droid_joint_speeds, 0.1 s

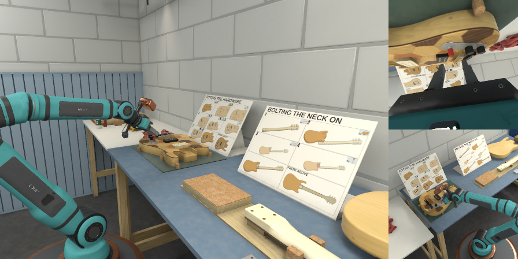R joints -12 -38 137 0 29 0, 446 78 106, 78 16 -60, -20 98 0, 40. Camera -194 -1032 405, 62 76 -22, 77 -63 0

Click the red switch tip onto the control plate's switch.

[0.01, -0.26, -0.12, 0.02, 0.36, -0.01, 0.37]
